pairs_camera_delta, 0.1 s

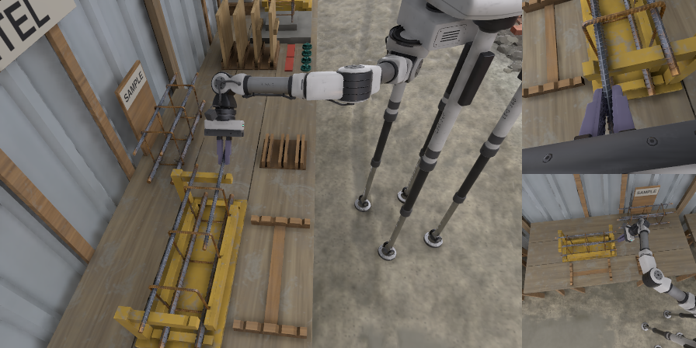R -112 -41 990, -3 99 14, -99 -5 13, 10. Base. Camera 873, -7 -66 -75

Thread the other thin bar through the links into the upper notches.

position x=+2 y=+1 z=+0 rotation rx=-1.5 ry=-0.2 rz=+0.3 grip=-10
